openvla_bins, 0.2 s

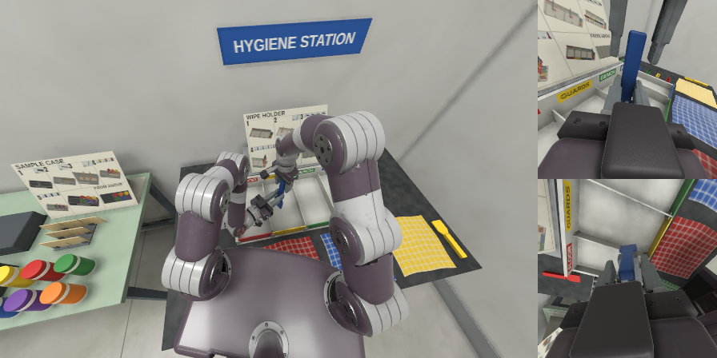R 60 25 741, 0 58 81, 66 61 -44, 47. L 45 68 782, 77 -52 38, 64 62 -45, 23. Base. Camera 870, 0 -58 -82

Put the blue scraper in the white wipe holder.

128 128 128 128 128 128 91 128 128 128 128 128 128 36 128 128 128
